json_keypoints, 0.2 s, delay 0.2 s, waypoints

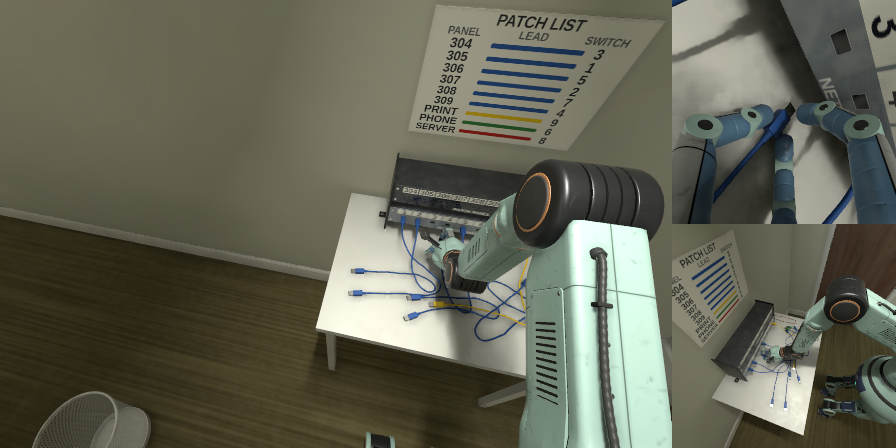R 609 14 20, 78 2 -63, 33 -86 39, 25, tips 0 -19 146, 18 11 146, -18 10 147. Base. Camera 47 226 758, 61 13 -78, 21 -98 0
{"arm": {"points": [515.6, 11.8, 95.2, 601.7, 33.4, 11.5, 616.7, -4.9, 28.9], "thumb": [0.0, -19.3, 146.2], "index": [18.2, 10.6, 146.5], "middle": [-17.7, 10.3, 146.6]}, "base": [0.0, 0.0, 0.000]}

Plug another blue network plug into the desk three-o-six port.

{"arm": {"points": [515.7, 11.8, 91.4, 604.0, 27.7, 10.1, 614.5, 0.8, 22.4], "thumb": [0.0, -14.1, 146.5], "index": [13.2, 7.5, 146.5], "middle": [-11.9, 6.7, 146.5]}, "base": [0.4, -0.1, -0.001]}
